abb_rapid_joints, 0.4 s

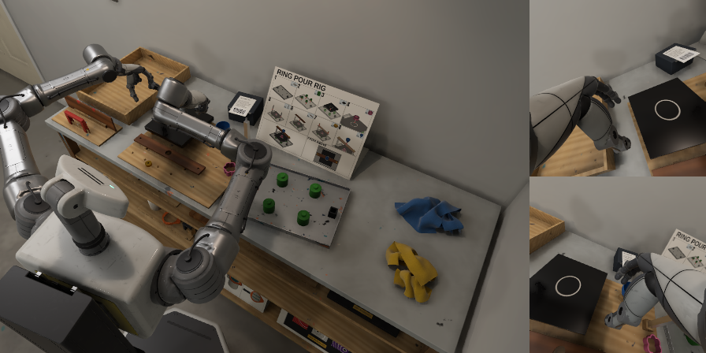R joints 87 18 -63 88 49 -96 103, 704 123 1036, 5 20 -98, 95 -31 -2, 73, tips 11 6 134, 26 96 135, 6 95 135, -11 43 71. L joints 79 74 -69 90 89 -55 34, 757 365 1036, -4 -21 -98, -99 10 1, 73, tips 11 -6 134, 26 -95 136, 7 -96 135, -11 -44 71. Torso joints 647. Base. Camera -227 -525 2002, 60 23 -77, 36 -93 0
T_ROB_R: MoveAbsJ [87.5,18.5,-63.5,88.3,49.5,-96.1,102.8], vmax, fine, tool0;
T_ROB_R: g_MoveTo 73.3;
T_ROB_R: Set_thumb [11.3,6.2,133.9];
T_ROB_R: Set_index [25.6,96.0,135.2];
T_ROB_R: Set_middle [6.4,95.4,135.3];
T_ROB_R: Set_ring [-10.9,43.4,71.4];
T_ROB_L: MoveAbsJ [78.9,73.8,-68.7,90.1,89.3,-55.4,34.5], vmax, fine, tool0;
T_ROB_L: g_MoveTo 72.9;
T_ROB_L: Set_thumb [11.4,-6.4,133.8];
T_ROB_L: Set_index [25.9,-95.2,135.7];
T_ROB_L: Set_middle [6.8,-95.7,135.1];
T_ROB_L: Set_ring [-10.7,-43.6,71.0];
Set_torso [646.8];
Set_base [0.0,0.0,0.0];

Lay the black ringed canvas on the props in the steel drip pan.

T_ROB_R: MoveAbsJ [86.7,18.2,-64.0,88.1,48.6,-95.4,103.0], vmax, fine, tool0;
T_ROB_R: g_MoveTo 73.4;
T_ROB_R: Set_thumb [11.2,6.6,133.8];
T_ROB_R: Set_middle [6.4,95.5,135.3];
T_ROB_R: Set_ring [-10.9,43.3,70.8];
T_ROB_L: MoveAbsJ [77.9,73.6,-68.9,90.4,88.5,-54.4,34.8], vmax, fine, tool0;
T_ROB_L: g_MoveTo 72.6;
T_ROB_L: Set_thumb [11.7,-6.6,133.8];
T_ROB_L: Set_index [25.9,-95.1,135.7];
T_ROB_L: Set_middle [6.8,-95.0,135.1];
Set_base [0.1,0.2,0.0];
